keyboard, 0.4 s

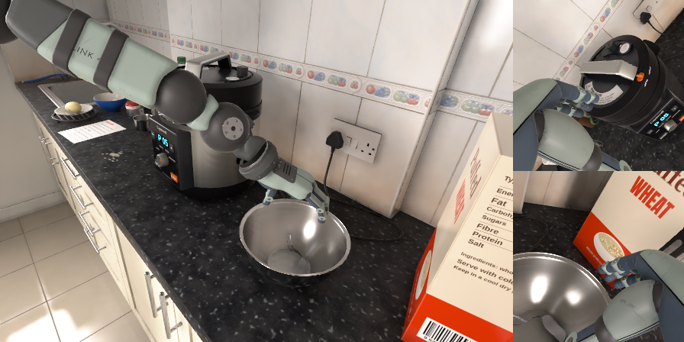R 84 311 419, 14 95 27, 97 -7 -25, 81, tips 13 -11 103, 18 89 104, 4 90 105, -11 90 102. L -316 -6 601, 0 100 0, -73 0 -68, 81, tips 13 10 103, 18 -89 104, 3 -89 105, -11 -90 102. Camera 490, 3 50 86, 100 -5 0

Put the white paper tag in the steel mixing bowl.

R> a11 r31 s4
